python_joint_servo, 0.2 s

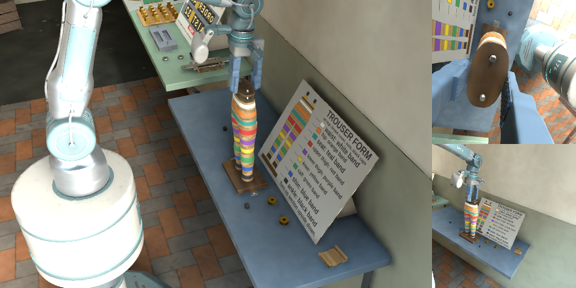R joints 7 12 99 0 75 -92, 491 -55 335, -11 2 -99, -99 9 11, 47. Torso joints 109. Base. Camera -8 -1138 1041, 29 74 -60, 92 -39 -4
arm.servo_j([0.121, 0.214, 1.731, 0.005, 1.303, -1.605])
arm.gripper.move(0.047)
torso.move(0.109)
base.move(0.000, 0.000, 0.000)

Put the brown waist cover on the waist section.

arm.servo_j([0.120, 0.225, 1.758, 0.005, 1.266, -1.604])
arm.gripper.move(0.037)
